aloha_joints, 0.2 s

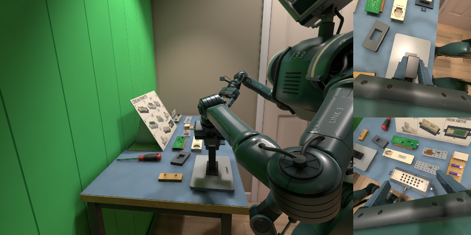R joints -27 47 45 134 -97 82 -20, 343 -351 169, 55 39 -74, 58 -82 0, 110. L joints 49 45 -59 121 -100 72 -25, 370 60 104, 0 -57 -82, -100 -1 0, 25. Torso joints 403. Base. Camera 349 712 381, 22 -94 -25, -98 -21 -4
[0.847, 0.793, -1.023, 2.119, -1.743, 1.250, -0.436, 0.23, -0.479, 0.826, 0.787, 2.345, -1.693, 1.428, -0.354, 1.00, 0.403, 0.000, 0.000, 0.000]

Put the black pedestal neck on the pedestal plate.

[0.837, 0.793, -1.027, 2.114, -1.751, 1.241, -0.444, 0.19, -0.480, 0.826, 0.787, 2.345, -1.693, 1.428, -0.354, 1.00, 0.403, 0.000, 0.000, 0.000]
